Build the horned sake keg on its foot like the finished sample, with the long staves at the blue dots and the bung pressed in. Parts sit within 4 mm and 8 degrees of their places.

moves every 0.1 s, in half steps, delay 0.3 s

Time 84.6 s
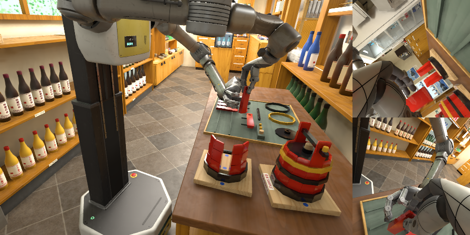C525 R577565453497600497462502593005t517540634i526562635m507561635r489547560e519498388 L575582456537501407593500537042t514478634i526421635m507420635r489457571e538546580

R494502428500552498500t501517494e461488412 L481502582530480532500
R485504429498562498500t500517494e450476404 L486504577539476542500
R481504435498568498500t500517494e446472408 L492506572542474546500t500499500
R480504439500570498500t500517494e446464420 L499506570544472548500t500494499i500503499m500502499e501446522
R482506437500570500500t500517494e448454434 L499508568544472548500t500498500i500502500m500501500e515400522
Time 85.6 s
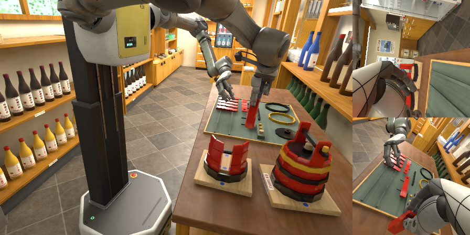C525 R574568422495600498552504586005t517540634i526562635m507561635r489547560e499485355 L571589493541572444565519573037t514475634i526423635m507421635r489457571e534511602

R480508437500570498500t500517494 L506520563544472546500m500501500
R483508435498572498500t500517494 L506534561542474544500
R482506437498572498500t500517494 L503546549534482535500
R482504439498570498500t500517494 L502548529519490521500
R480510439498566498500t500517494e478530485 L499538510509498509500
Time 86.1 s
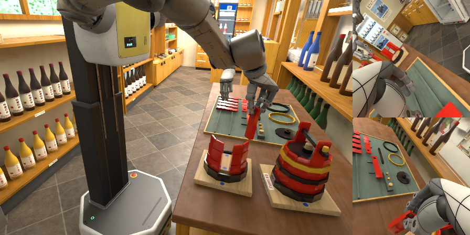C525 R569570406495600500592504538005t517540634i526562635m507561635r489547560e486484343 L571595513513598487536508593037t514476634i525423635m507423635r489457572e543488596

R474518436498564500500t499517494 L496518501504500503500
R471526444498550500500t499517494
R471530458498528500500t499517494 L496498497
R477526475498512502500t499517494
R487512488t499517494
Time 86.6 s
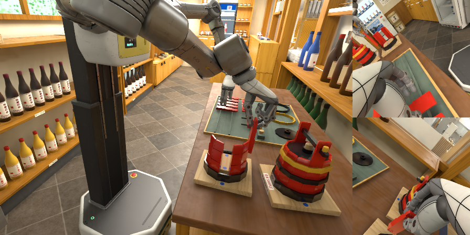C525 R564573390497600502598503478005t517540634i526562635m507561635r489547560e477494337 L571604519499600500529500596037t514476634i525423635m507423635r489457572e549489589

Rt499517494
Rt499517494
Rt499517494
Rt499517494
Rt499517494
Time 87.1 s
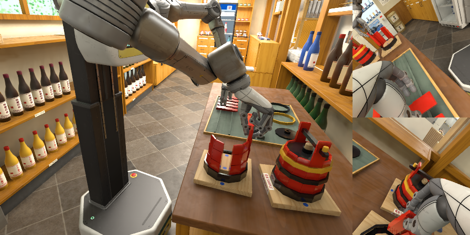C525 R561577385497600501595503470005t517540634i526562635m507561635r489547560e473498335 L571604519500600500529500596037t514476634i525423635m507423635r489457572e549489589

Rt499517494 L496496497
Rt499517494
Rt499517494
Rt498517494
Rt498517494
R496500499t498517494 L498500500
R492506497501500496500t498517494 L498510498
R489514494499500496500t498517494 L499522494500498500500
R489518494499498496500t498517494 L499526494
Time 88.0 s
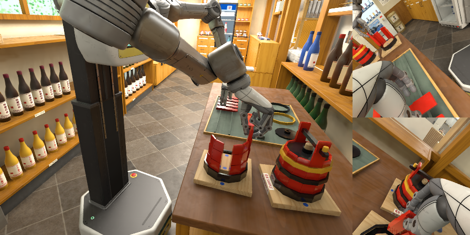C525 R561577385497600501595503470005t517540634i526562635m507561635r489547560e474498335 L571604519500600500529500596037t514476634i525423635m507423635r489457572e549489589

R492518497t498517494 L498524498
R494518497t498517494 L494520497
R496520499t498517494 L497516496t500499500i500501500m500502500
R498522500t498517494 Lt501495500i500505500m500505500
R498524500t498517494e505516505
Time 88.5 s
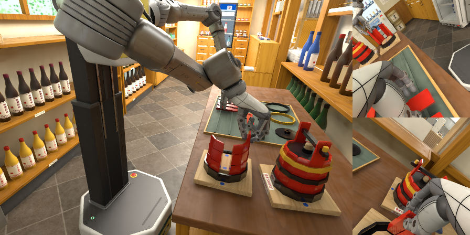C525 R559582384499600500596501471005t517540634i526562635m507561635r489547560e472502334 L571610518499600500528500596037t514476634i525423635m507423635r489457572e551493588

R496514499t498517494e507506505 Lt501496500i500505500m500505500
Rt498517494 L496498499t500501500i500501500m500505500
Rt498517494 Lt500497499i500501499m500501499
R498500498t497517494 Lt501489498i500504499m500503499r500500497
Rt497517494 Lt502482496i499507498m500505497
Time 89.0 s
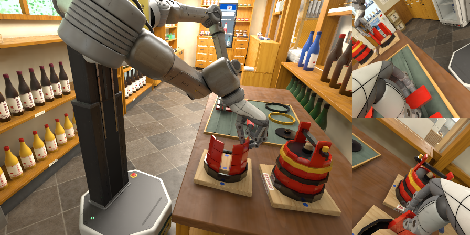C525 R559587384499600500596501471005t517540634i526562635m507561635r489547560e472505335 L571611518500600500528500596029t515473634i526427636m507428636r489457572e551495587

Rt497517494 Lt501483496i499508498m499507497r500500497
Rt497517494 Lt501484496i499510498m499509497r500500497
Rt497517494 Lt501484496r500500497
Rt498513496i499493498m500494498 L498494500t501484496i499509498m500508498r500500497
Rt499504499i500498499m500498499 L498478500t501484496r500500497
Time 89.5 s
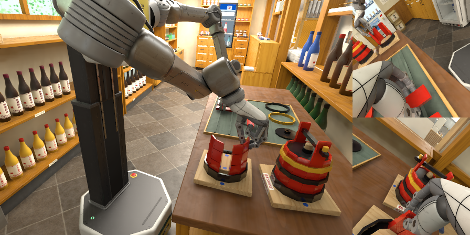C525 R559587384499600500596501471005t517540634i526561635m507561635r489547560e472505335 L571612518500600500528500596026t515471634i526428635m507428635r489456568e551495587

Rt500499500i500501500m500501500 L498458498t501484496r500499497
R496500499 L495436489499500496500t501484496r500499497
Ri500501500m500501500 L493422475496502487500t501484496
Rt500500499i500501500m500501500 L489428446490504472500t501484496r500499498
R498496500t500497500i500503500m500503500 L483444417482506457500t501484496
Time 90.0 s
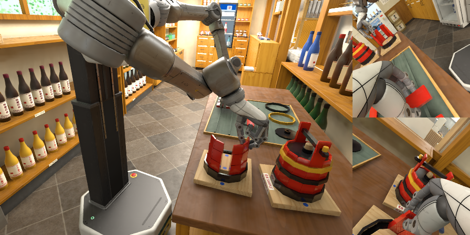C525 R559587384499600500596501471008t517538635i526563636m507562635r489547560e472505335 L571606517500600500528500596026t515471634i526429635m507429635r489456563e550492588

R498486500t499493500i500506500m500506500r500499503 L480462396477506446500t501484496r500499499
R498474500t499494500r500497506 L479476386474508440500t501484496r499499499
R498458500i500503500r500497507 L480484382472508436500t501484496
R498442502t500499500r500498507 L482486382472506436500t501484496
R499428506 L482486382472506436500t501484496e502642468
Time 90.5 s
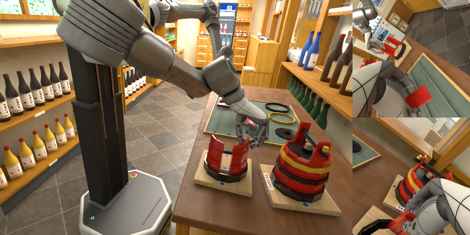C525 R559585384499600500596501471018t516534634i526568635m507567635r489546562e472505335 L570591498534593486533503594026t515471634i526429635m507429635r489454561e545489593

R502420518500502500500r500500503e514446504 L482488380471508433500t501484496e503646448
R508424545500506500500e536450517 L484490379471508433500t501484496
R512436574500510502500r500500501 L484492381472508436500t501484496
R515454599500510502500 L485494387476506440500t501484496
R517468613500512502500 L488496397477506446500t501484496
